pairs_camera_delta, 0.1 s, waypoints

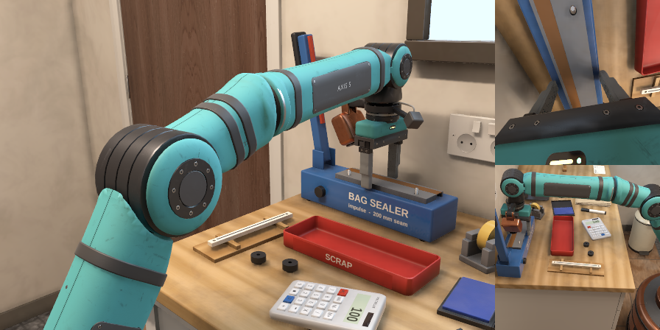R 269 24 1016, 4 96 29, -77 21 -60, 76. Base. Camera 417, -4 -96 -29

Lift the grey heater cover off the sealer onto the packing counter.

position x=+0 y=+3 z=+2 rotation rx=+0.1 ry=+0.4 rz=+0.1 | base forward=+0 left=+0 turn_left=+0.0
